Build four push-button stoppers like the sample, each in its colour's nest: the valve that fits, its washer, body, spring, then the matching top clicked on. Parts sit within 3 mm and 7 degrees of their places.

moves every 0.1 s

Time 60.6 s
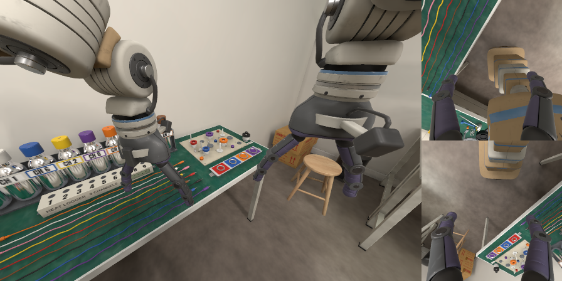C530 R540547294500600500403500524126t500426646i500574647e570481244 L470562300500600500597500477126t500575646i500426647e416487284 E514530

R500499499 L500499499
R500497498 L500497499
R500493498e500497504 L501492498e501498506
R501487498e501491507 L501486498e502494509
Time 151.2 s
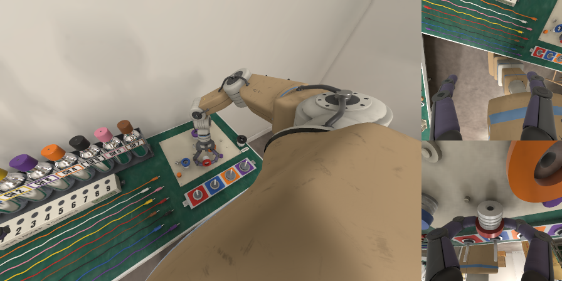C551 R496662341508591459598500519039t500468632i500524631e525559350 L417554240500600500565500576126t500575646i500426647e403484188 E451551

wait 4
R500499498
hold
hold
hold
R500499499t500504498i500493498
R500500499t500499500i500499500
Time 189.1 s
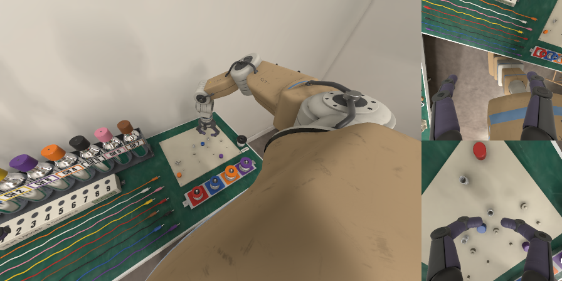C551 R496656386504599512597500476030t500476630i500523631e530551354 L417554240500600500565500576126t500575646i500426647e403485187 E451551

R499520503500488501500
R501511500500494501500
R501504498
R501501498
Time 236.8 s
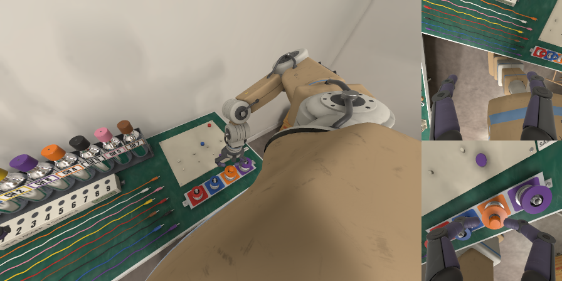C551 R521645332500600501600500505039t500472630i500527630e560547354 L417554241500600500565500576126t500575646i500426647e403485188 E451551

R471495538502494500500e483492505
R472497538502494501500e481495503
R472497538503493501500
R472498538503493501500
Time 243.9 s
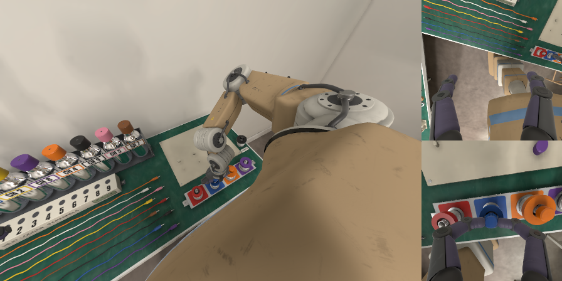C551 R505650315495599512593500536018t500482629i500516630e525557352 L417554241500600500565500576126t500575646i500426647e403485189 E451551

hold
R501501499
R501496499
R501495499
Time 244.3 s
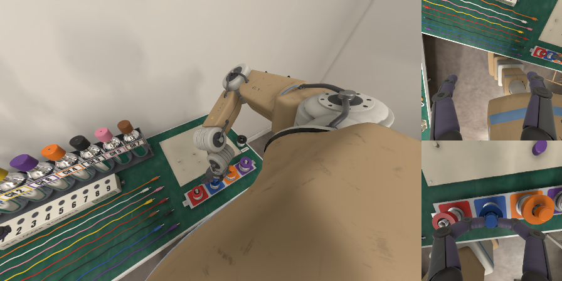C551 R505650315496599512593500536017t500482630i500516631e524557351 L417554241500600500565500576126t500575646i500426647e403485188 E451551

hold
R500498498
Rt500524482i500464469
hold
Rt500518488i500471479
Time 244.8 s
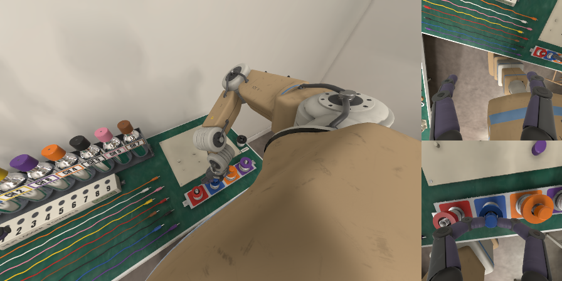C551 R505649315496599512593500536017t500482630i500516631e524556351 L417554241500600500565500576126t500575646i500426647e403485188 E451551

R500499499t500507497i500488495
R500500499t500499500i500501500
Rt500497500i500503500
Rt500495499i500505500
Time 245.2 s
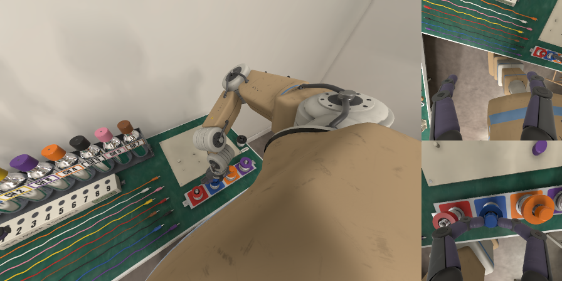C551 R505650315496599512593500536022t500479630i500518631e524557351 L417554241500600500565500576126t500575646i500426647e403485188 E451551

Rt500489499i500512499
R501497499t500492500i500510500
R502489503t500497500i500506499
R503482510499501500500i500502500
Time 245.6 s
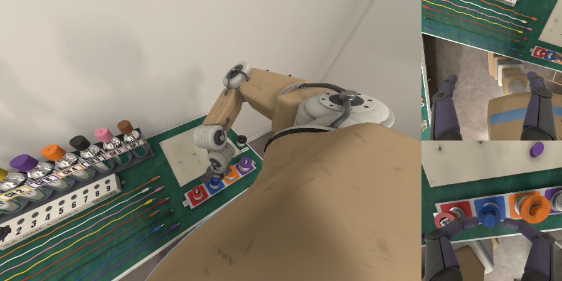C551 R506647316496599511593500536039t500471630i500527631e525555352 L417554241500600500565500576126t500575646i500426647e403485188 E451551

R506485523498502499500
R509493536498503499500
R510497543498504499500
R510498544498504500500
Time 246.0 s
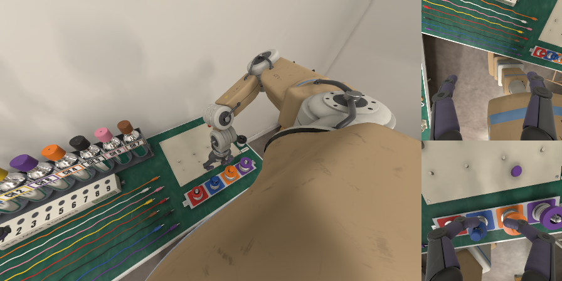C551 R508644329497600509595500532039t500472630i500527631e542549356 L417554240500600500565500576126t500575646i500426647e403485188 E451551

R510499544497504500500
R510499542498503499500
R510499543498503499500
R509502540498503499500
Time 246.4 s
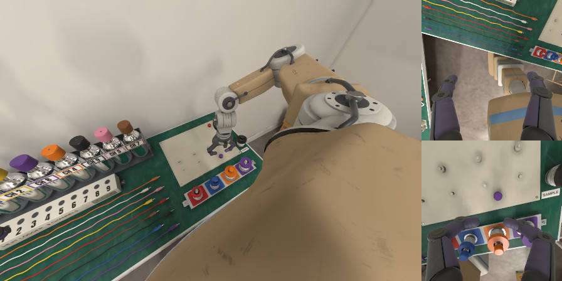C551 R513645350499600504596500526039t500472630i500527631e557545355 L417554241500600500565500576126t500575646i500426647e403485188 E451551

R506516528498504500500e501502500
R504531514498504500500
R502535505498504499500
R501530500499503499500
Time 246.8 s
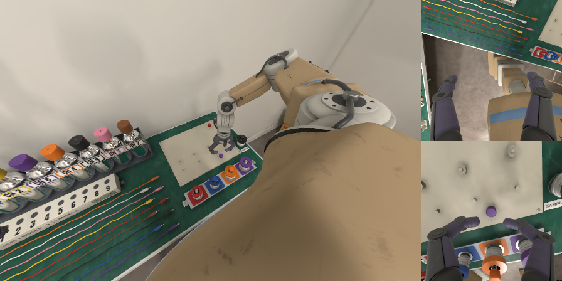C551 R515655356500600501598500521039t500472630i500527631e555548355 L417553240500600500565500576126t500575646i500426647e403484188 E451551

R500521498500502500500
R500511498
R500504498
R500500498500500500500
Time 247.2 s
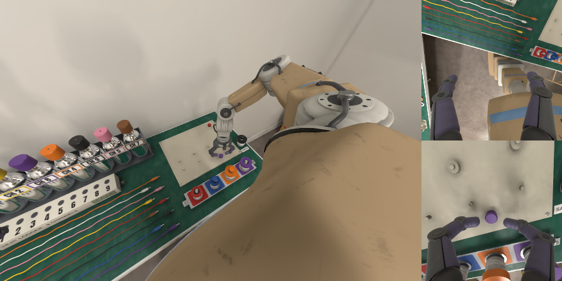C551 R515662356500600500598500520039t500472630i500527631e552552355 L417553240500600500565500576126t500575646i500426647e403484188 E451551

hold
R500498499
R500500499t500507500i500494500
R500506499t500513500i500488500
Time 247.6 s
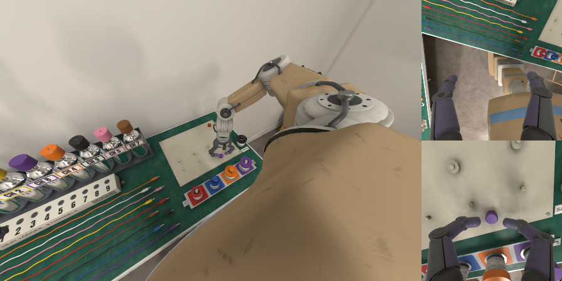C551 R514662356500600500598500520036t500473630i500526631e552552355 L417553240500600500565500576126t500575646i500426647e403484188 E451551

R500511499i500488500
R500507499t500508500i500489500
Rt500494500i500499499
Rt500498498i500493495
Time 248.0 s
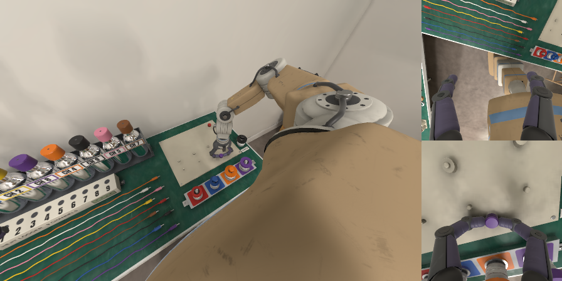C551 R514665356500600500598500520019t500482631i500518632e551554354 L417553240500600500565500576126t500575646i500426647e403484188 E451551

Rt500503495i500487491
Rt500509494i500485491
Ri500487493
R500493499t500511496i500485493
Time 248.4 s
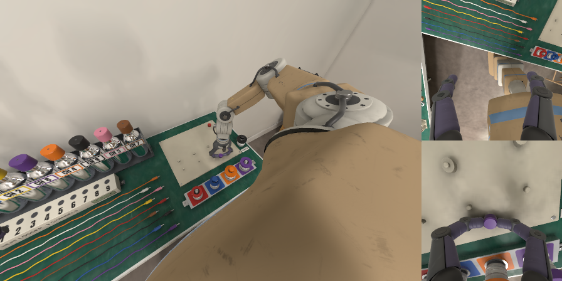C551 R514665356500600500598500520018t500480628i500515629e551554354 L417553240500600500565500576126t500575646i500426647e403484188 E451551

R501486498
R502477498i500484493
R505468496t500511495i500483492
R512463492
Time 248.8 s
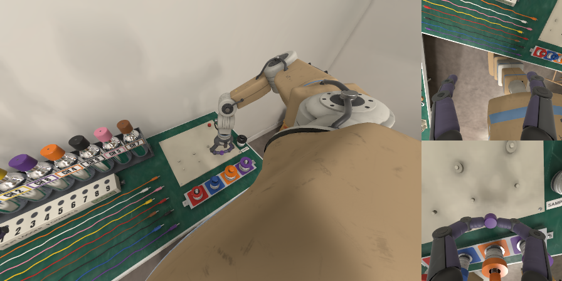C551 R515657355500600500598500520017t500481629i500515630e555549355 L417553240500600500565500576126t500575646i500426647e403484188 E451551

R521463487
R530473482
R537482477
R540492476
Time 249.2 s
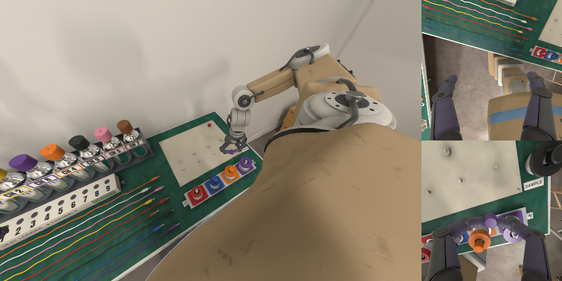C551 R529645347500600501598500520017t500481629i500515630e571544351 L417553240500600500565500576126t500575646i500426647e403484188 E451551

R541497475
R536500478
R529502482
R518504489
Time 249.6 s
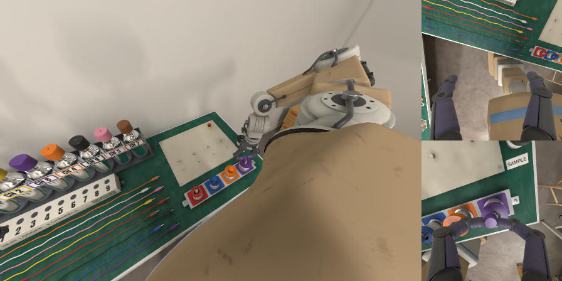C551 R542645340500600500598500520017t500481629i500515630e585543344 L417553241500600500565500576126t500575646i500426647e403484188 E451551

R508505494
R502503498
hold
hold
hold
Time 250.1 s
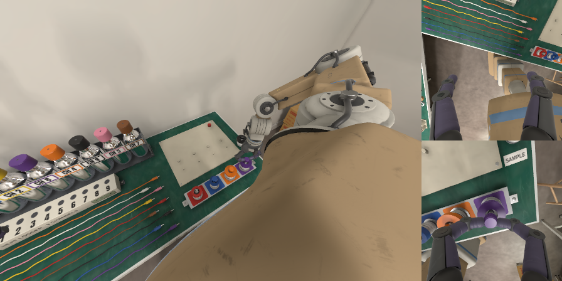C551 R544647339500600500598500520017t500481629i500515630e586543343 L417553241500600500565500576126t500575646i500426647e403484188 E451551

R502500498t500517489i500474482
R503502498t500524482i500466470
R502503499t500525482i500465470
R500504499t500526481i500464468
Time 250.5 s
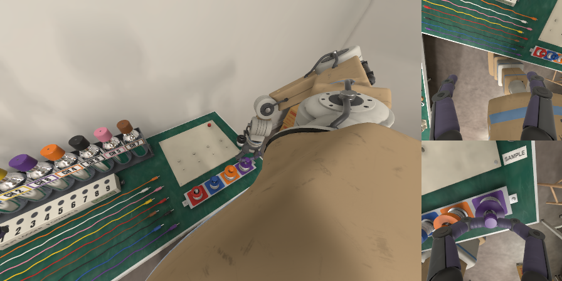C551 R544649339500600500598500520017t500481629i500515630e586543343 L417553241500600500565500576126t500575646i500426647e403484188 E451551

R500505499
R500505499i500463468
R501506499
R501508499
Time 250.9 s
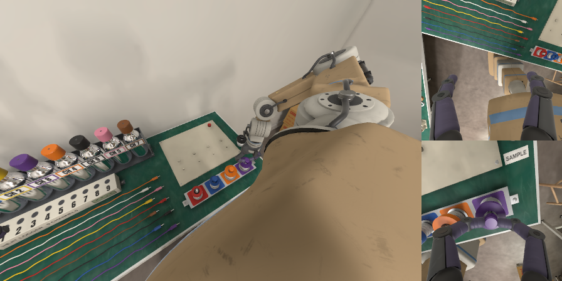C551 R544650339500600500598500520017t500482629i500516630e585543344 L417554241500600500565500576126t500575646i500426647e403484189 E451551

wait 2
Rt500525483
hold
R501506499
R501501499
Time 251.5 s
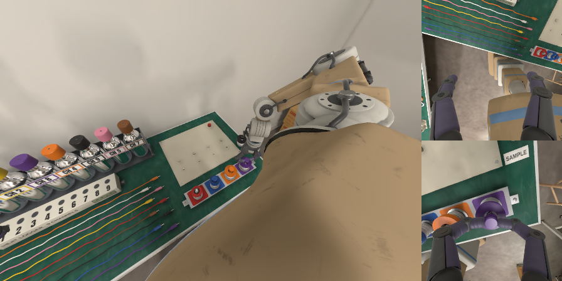C551 R544650339500600500598500520017t500482629i500516630e585543344 L417554241500600500565500576126t500575646i500426647e403485189 E451551

R501496499
R500495499
hold
hold
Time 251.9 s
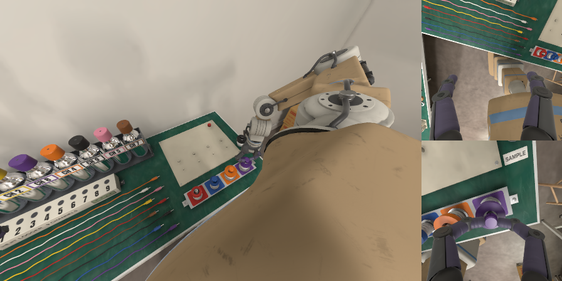C551 R544649338500600500598500520017t500482630i500515631e585543343 L417553241500600500565500576126t500575646i500426647e403484188 E451551

Rt500524483i500464469
R500498498
Rt500523484i500465471
Rt500522484i500466472
R500498498
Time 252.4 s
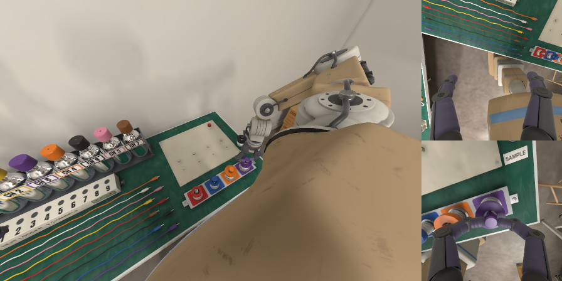C551 R544649338500600500598500520017t500482630i500515631e585543343 L417553241500600500565500576126t500575646i500426647e403484188 E451551

hold
hold
hold
R500500498t500512493i500480488
R500501498t500499500i500499500
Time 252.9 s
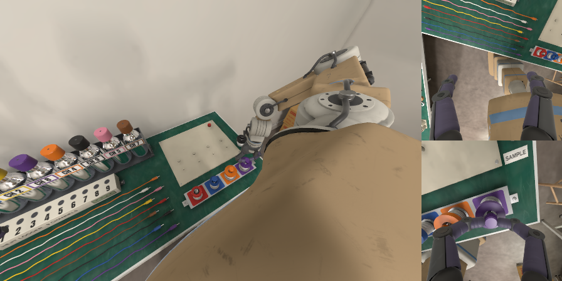C551 R544649338500600500598500520017t500482630i500515631e585543343 L417553241500600500565500576126t500575646i500426647e403484188 E451551

Rt500498500i500501500
Rt500496500i500504500
R500498499t500491501i500511500
R500497500t500489499i500513499
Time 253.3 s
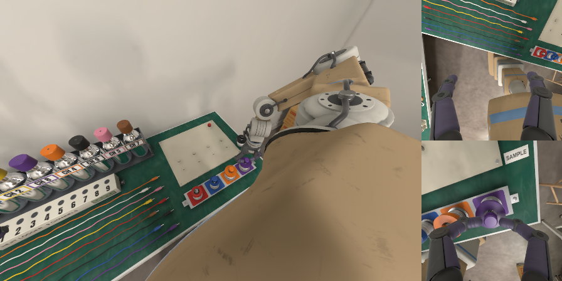C551 R544649338500600500598500520027t500476630i500520631e585543344 L417553241500600500565500576126t500575646i500426647e403484188 E451551

R497492505t500495499i500509499
R492489513502500501500t500500499i500503500
R484491526504499501500
R478495536506498501500t500502501i500499500e482499512
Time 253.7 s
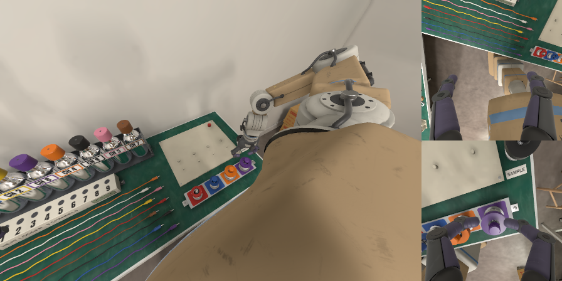C551 R539646347499600504598500521039t500472629i500528631e584543345 L417553241500600500565500576126t500575646i500426647e403484188 E451551

R474497541507497502500e479498513
R473497543507497502500
R474498543507498502500
R474498542508498502500
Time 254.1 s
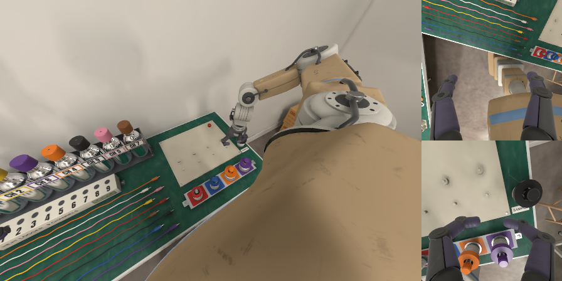C551 R528646365496599513597501524038t500473630i500527631e575543349 L417554240500600500565500576126t500575646i500426647e403485188 E451551

R474498542508497502500
R473498543508497503500
R475498542507498502500
R474498543508498502500
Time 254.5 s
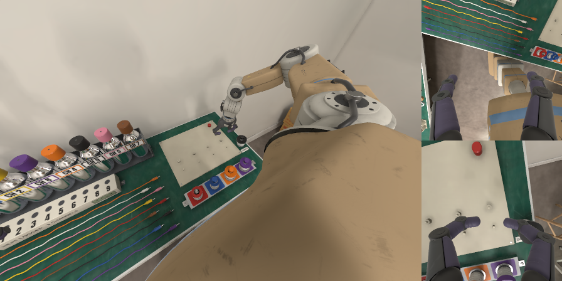C551 R517646385492597523596501528038t500473630i500527631e565545353 L417554240500600500565500576126t500575646i500426647e403485188 E451551

R473498542508498502500e469503507
R474499542508497502500e467504506
R474500543508497502500
R475504541507498502500
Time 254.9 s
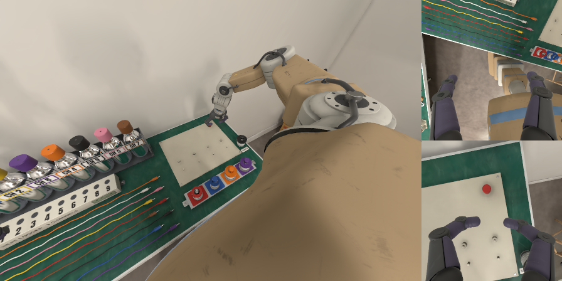C551 R506647403489594532595501531038t500473630i500527631e552546355 L417554240500600500565500576126t500575646i500426647e403485187 E451551

R476513539507498503500
R480522534508497503500
R487528521508497502500
R494528510508498502500
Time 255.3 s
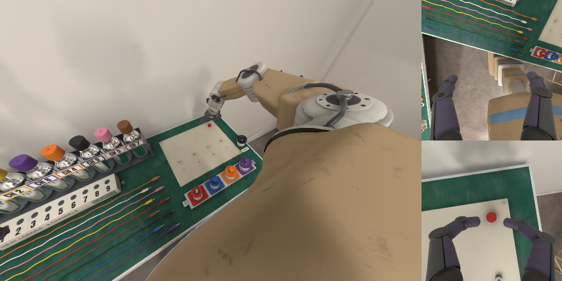C551 R498655416485591539594501535038t500473630i500527631e537556353 L417554240500600500565500576126t500575646i500426647e403485187 E451551

R499521502506499502500
R501513499
hold
R501501497
